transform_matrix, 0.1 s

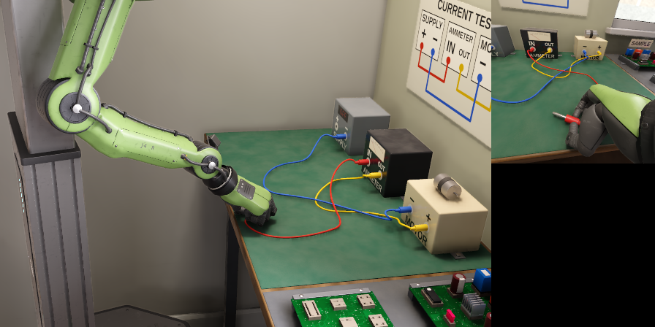R 291 -208 -4, 23 39 -89, 80 -60 -6, 1, tips 17 35 104, 18 58 106, 6 43 72, -10 40 64. Base. Camera -232 -1214 670, 40 81 -43, 90 -43 4
matrix: 0.561 0.796 0.227 0.291 0.696 -0.602 0.391 -0.208 0.448 -0.061 -0.892 -0.004; gripper: 0.001; thumb: 0.017 0.035 0.104; index: 0.018 0.058 0.106; middle: 0.006 0.043 0.072; ring: -0.010 0.040 0.064
base: 0.000 0.000 0.000

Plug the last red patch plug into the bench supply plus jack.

matrix: 0.559 0.796 0.231 0.291 0.695 -0.602 0.393 -0.207 0.452 -0.060 -0.890 0.008; gripper: 0.000; thumb: 0.018 0.040 0.103; index: 0.019 0.051 0.104; middle: 0.006 0.043 0.069; ring: -0.010 0.040 0.061
